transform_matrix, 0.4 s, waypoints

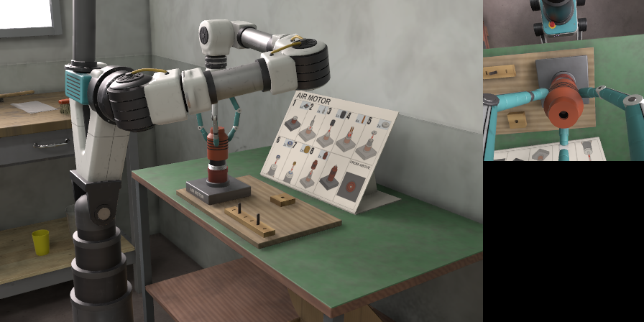R 369 -8 999, 0 0 -100, 58 81 0, 54, tips 0 -33 199, 29 17 199, -28 17 199. Camera -433 -1378 1424, 52 80 -30, 84 -54 0
matrix: -0.812 0.584 0.004 0.369 0.584 0.812 0.002 -0.008 -0.002 0.004 -1.000 0.999; gripper: 0.054; thumb: 0.000 -0.033 0.199; index: 0.029 0.017 0.199; middle: -0.028 0.017 0.199

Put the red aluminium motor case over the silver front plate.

matrix: -0.812 0.583 0.004 0.369 0.583 0.812 0.003 -0.008 -0.001 0.005 -1.000 0.978; gripper: 0.039; thumb: 0.000 -0.018 0.196; index: 0.009 0.004 0.193; middle: -0.009 0.004 0.193
